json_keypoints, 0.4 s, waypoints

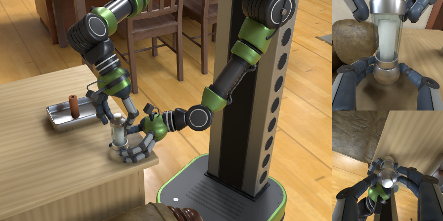R 562 0 117, 1 -1 -100, 11 -99 1, 45, tips 0 -31 145, 12 31 146, -12 31 147. L 558 -1 21, 94 -24 -23, -27 -96 -7, 47, tips 0 32 145, 12 -30 146, -12 -35 145. Base. Camera 1147 661 751, -63 -53 -57, -64 77 -1
{"right": {"points": [560.8, 1.4, 237.4, 557.8, 32.2, 117.0, 565.3, -32.6, 117.9], "thumb": [0.0, -31.5, 145.0], "index": [11.5, 30.8, 146.3], "middle": [-11.5, 30.9, 146.6]}, "left": {"points": [445.1, 28.5, 48.0, 549.2, -33.2, 18.2, 567.1, 31.5, 22.8], "thumb": [0.0, 32.3, 145.1], "index": [11.5, -29.6, 146.2], "middle": [-11.5, -34.6, 145.1]}, "base": [0.0, 0.0, 0.000]}

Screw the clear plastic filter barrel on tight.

{"right": {"points": [560.4, 0.0, 238.9, 533.8, 11.2, 118.9, 586.8, -10.1, 118.8], "thumb": [0.0, -28.1, 145.0], "index": [11.5, 26.9, 146.3], "middle": [-11.5, 26.5, 146.6]}, "left": {"points": [445.1, 28.8, 47.7, 551.2, -25.7, 18.4, 565.2, 24.7, 22.0], "thumb": [0.0, -0.8, 133.6], "index": [11.5, -2.3, 136.8], "middle": [-11.5, -5.9, 136.7]}}
